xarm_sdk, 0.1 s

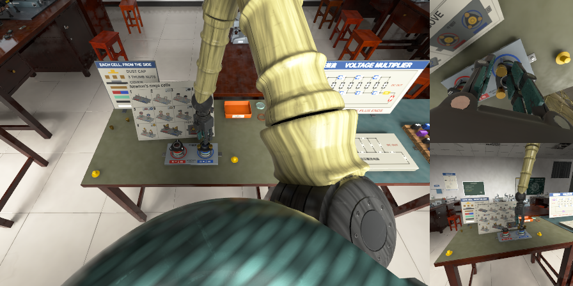R 603 -370 83, -1 0 -100, -99 -13 1, 34. Base. Head -38 54. Camera 107 -46 833, 47 -36 -81, -62 -79 0
arm.set_servo_cartesian([602.9, -369.6, 83.2, 179.6, 0.1, -82.6])
arm.set_gripper_position(260)
base.move(0.0, 0.0, 0.0)
head.move(-38.0, 53.7)

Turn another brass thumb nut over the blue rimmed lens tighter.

arm.set_servo_cartesian([603.3, -369.5, 83.0, 179.6, 0.1, -82.7])
arm.set_gripper_position(2)
